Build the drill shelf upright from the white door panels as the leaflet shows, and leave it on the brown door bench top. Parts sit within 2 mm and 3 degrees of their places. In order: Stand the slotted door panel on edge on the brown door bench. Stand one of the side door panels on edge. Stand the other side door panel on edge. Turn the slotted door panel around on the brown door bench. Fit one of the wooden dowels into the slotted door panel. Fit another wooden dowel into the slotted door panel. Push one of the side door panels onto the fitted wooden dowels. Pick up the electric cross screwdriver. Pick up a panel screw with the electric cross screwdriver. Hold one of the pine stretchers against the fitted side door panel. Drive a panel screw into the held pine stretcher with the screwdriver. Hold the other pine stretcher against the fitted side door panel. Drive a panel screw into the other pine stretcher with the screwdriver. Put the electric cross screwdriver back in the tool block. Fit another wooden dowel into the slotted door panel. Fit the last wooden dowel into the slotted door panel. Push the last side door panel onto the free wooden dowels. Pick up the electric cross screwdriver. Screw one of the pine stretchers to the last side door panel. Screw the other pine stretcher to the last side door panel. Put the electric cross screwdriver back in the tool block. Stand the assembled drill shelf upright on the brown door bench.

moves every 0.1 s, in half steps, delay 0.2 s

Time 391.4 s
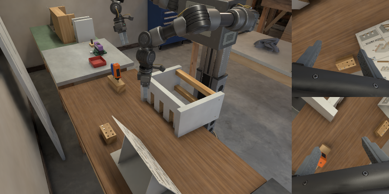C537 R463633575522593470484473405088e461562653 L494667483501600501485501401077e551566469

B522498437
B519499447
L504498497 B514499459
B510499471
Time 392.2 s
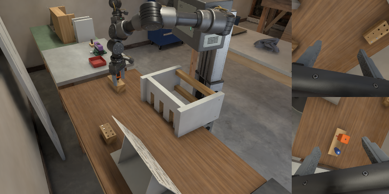C537 R454633607513593465459473413088e475563686 L458667510502600500458501409077e505566482

R501500506 L499498506 B500499462
B500499450
B501499440
R503500506 B501499433
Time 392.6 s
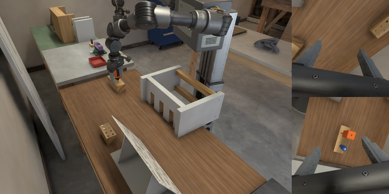C537 R457633618510593464451473417088e482562693 L453667521501600500450501413077e498566488

B501499430
B501499427
L502498500 B500499429
B500499431
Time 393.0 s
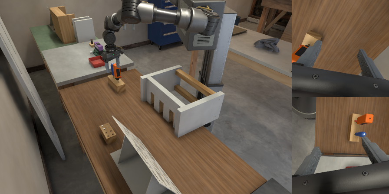C537 R468633646502593463435473429088e508563712 L444667552501600500433501425077e482566508

B500499435
B500499444
B500499455
R499498494 B500499468
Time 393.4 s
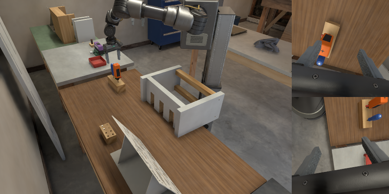C537 R485633669494593463422473444088e537563726 L442667582501600499420501441077e470566532

R497498494 L499500494 B500499481
hold
R497500494 L497502494
R497500496
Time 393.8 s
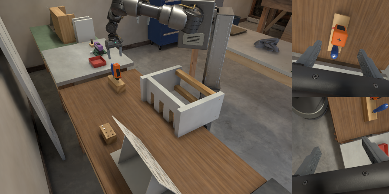C537 R493633677491593464417473451088e553563731 L443667594501600499415501448077e465566545

L500500498
hold
hold
hold
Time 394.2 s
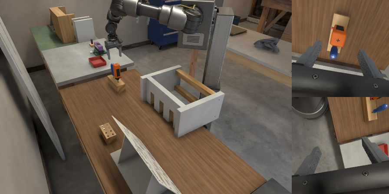C537 R492633676491593464417473450088e553562731 L442667593501600499415501448077e465566545

hold
L500510500
L502520502
L503538504500502502500
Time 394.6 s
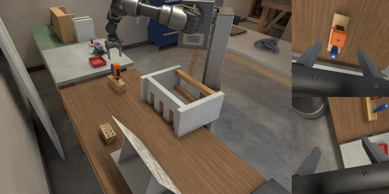C537 R492633677491593464417473450088e553562731 L442667593501600499415501447077e465566545

L503554506
L503574506500502502500e495568507
L501584504
L502588502
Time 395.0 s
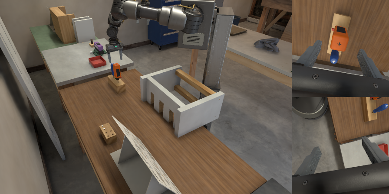C537 R492633677491593464417473450088e553562730 L443676594500600499414500448077e465571546

L500580500
L502566500502502500500e504562501
L502548500e504552497
L500532498
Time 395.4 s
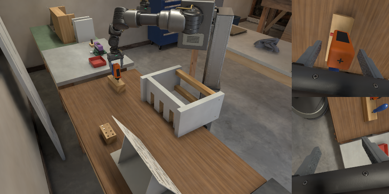C537 R492633676491593464417473450088e553563730 L443692595500600500414500449077e465586549

L500518500
hold
L500502500
hold
